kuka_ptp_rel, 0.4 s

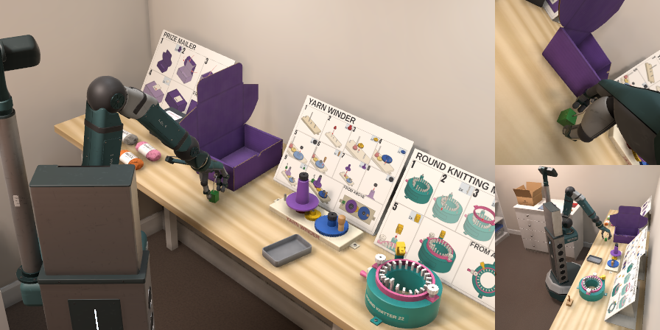R joints 46 3 139 1 -11, 354 -295 36, -7 -9 -99, 80 -60 0, 39, tips 15 20 124, 21 74 126, 4 74 125. Torso joints 478. Base. Camera -1578 -364 1313, 85 -2 -52, -2 -100 0

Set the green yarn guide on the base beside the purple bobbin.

PTP_REL {A1 -0.42, A2 0.92, A3 0.27, A4 -1.18, A5 0.06}
GRIP(38.7)
